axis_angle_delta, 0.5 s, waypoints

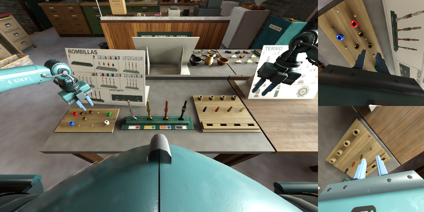R 477 -467 160, 0 0 -100, -50 -86 0, 28. L 463 376 70, 0 0 -100, 80 -59 0, 30. Base. Head 0 50. Camera 106 0 493, 64 0 -77, 0 -100 0

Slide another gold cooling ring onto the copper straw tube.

right position: 0.0 0.0 0.0
left position: 0.1 1.0 -1.2; rotation: -0.08 0.08 0.99 1.5
base: 0.0 0.0 0.0
